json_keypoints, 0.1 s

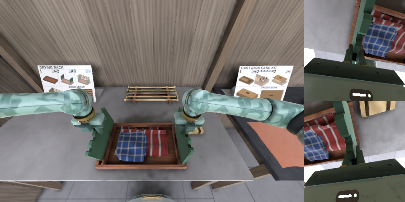R 381 -152 168, 1 1 -100, 0 -100 -1, 12. L 375 256 173, 1 0 -100, -1 -100 0, 12. Base. Head 0 44. Camera 127 -1 617, 72 0 -69, 0 -100 0
{"right": {"points": [380.4, -152.8, 287.7, 381.2, -135.9, 167.8, 381.1, -167.8, 167.6]}, "left": {"points": [374.1, 255.7, 292.6, 375.2, 240.4, 172.5, 375.3, 272.2, 172.7]}, "base": [0.0, 0.0, 0.000], "head": [0.000, 0.767]}

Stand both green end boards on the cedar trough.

{"right": {"points": [382.5, -151.5, 287.8, 381.9, -141.6, 167.8, 381.9, -161.6, 167.8]}, "left": {"points": [377.3, 256.7, 287.8, 377.7, 247.8, 167.7, 377.8, 267.8, 167.9]}, "base": [0.0, 0.1, 0.000]}
